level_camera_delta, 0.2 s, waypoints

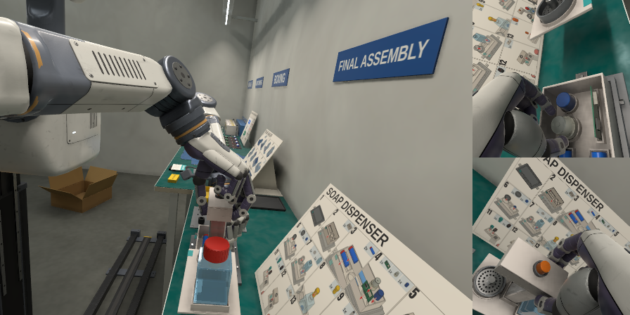R -5 199 449, 0 100 0, 100 0 7, 36, tips 15 22 124, 23 72 125, 6 72 125, -10 43 56, -22 42 51. L 13 388 657, 1 100 1, -48 0 88, 19, tips 16 -23 124, 15 -69 125, 7 -45 64, -10 -42 57, -22 -41 51. Base. Camera 447, 3 22 97, 99 -12 0

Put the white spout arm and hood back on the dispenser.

R501498500500500500485t503531490i498484496m499486495r500500500l501499501 L500488500500499500505t500504500i500495500m499502510r500502508l501502508 B500500500
